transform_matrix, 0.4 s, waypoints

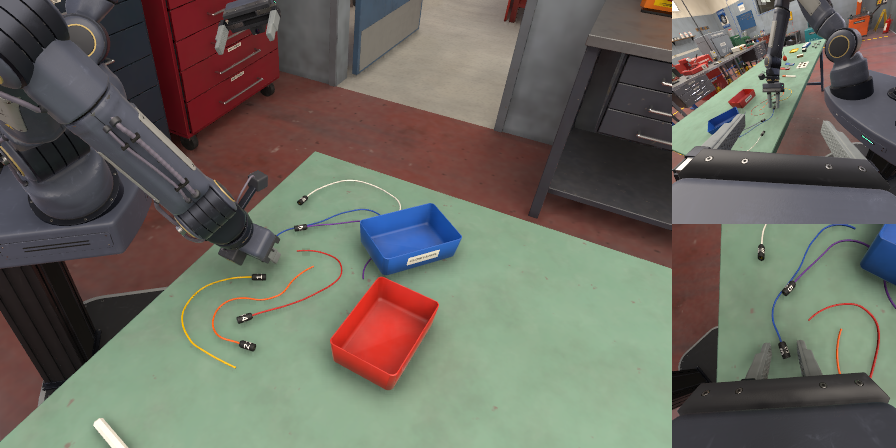R 389 -313 18, 36 41 -84, 75 -66 0, 36. L 408 93 247, -25 -93 -29, -88 34 -33, 110. Camera 360 -997 674, 17 73 -66, 98 -21 2
right matrix: 0.555 0.749 0.362 0.389 0.628 -0.663 0.408 -0.313 0.546 0.001 -0.838 0.018; gripper: 0.036
left matrix: -0.400 -0.882 -0.247 0.408 -0.173 0.338 -0.925 0.093 0.900 -0.328 -0.288 0.247; gripper: 0.110

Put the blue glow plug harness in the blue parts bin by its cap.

right matrix: 0.555 0.749 0.362 0.389 0.628 -0.663 0.408 -0.313 0.545 0.001 -0.838 0.018; gripper: 0.000
left matrix: -0.401 -0.882 -0.247 0.408 -0.172 0.338 -0.925 0.093 0.900 -0.329 -0.287 0.247
